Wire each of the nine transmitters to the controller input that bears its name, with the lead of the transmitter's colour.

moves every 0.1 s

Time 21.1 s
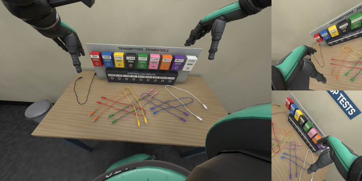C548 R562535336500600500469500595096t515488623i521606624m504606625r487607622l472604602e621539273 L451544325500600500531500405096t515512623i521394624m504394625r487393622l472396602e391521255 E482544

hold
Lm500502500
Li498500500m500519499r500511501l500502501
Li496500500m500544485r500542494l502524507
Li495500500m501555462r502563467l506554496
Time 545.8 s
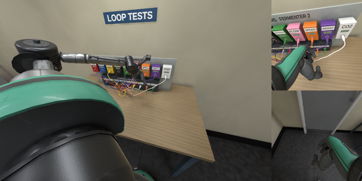C540 R643597206512589543579517442011t518529607i518565608m507544574r490540566l478539559e578539124 L512593380543589487507483402022t517478606i517427608m507457574r490460566l479461560e420521325 E552537

L493476474
L492475472
L492474472
L493475473
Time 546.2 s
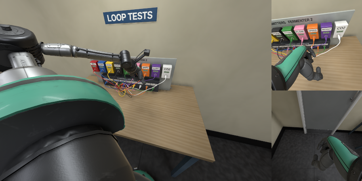C540 R643596206512589543579517442011t518529607i518565608m507544574r490540566l478539559e578539124 L509584371543589487507483402025t517481606i516426608m507457574r490460566l479461560e415511317 E552537

L494479478
L495485484
L498493492500501500500
L500498498
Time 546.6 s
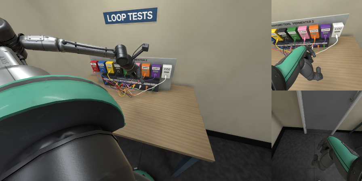C540 R643596206512589543579517442011t518529607i518565608m507544574r490540566l478539559e578539125 L507576362543589487507483402025t517481606i516426608m507457574r490460566l479461560e412506310 E552537

hold
hold
hold
hold
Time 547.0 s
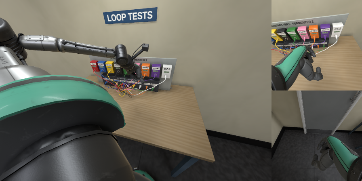C540 R643596206512589543579517442011t518529607i518565608m507544574r490540566l478539559e578539124 L507577362543589487506483402025t517481606i516426608m507457574r490460566l479461560e412506310 E552537

hold
hold
hold
hold
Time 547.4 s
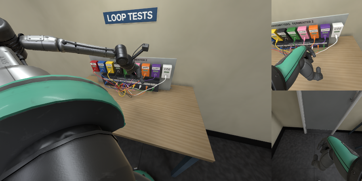C540 R643596206512589543579517442011t518529607i518565608m507544574r490540566l478539559e578539124 L507577362543589487506483402025t517481606i516426608m507457574r490460566l479461560e412506310 E552537

hold
hold
hold
hold
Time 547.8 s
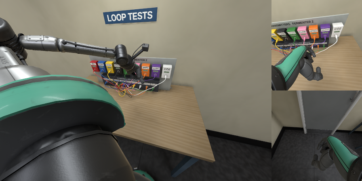C540 R643596206512589543579517442011t518529607i518565608m507544574r490540566l478539559e578539124 L507577362543589487506483402025t517481606i516426608m507457574r490460566l479461560e412506310 E552537

done
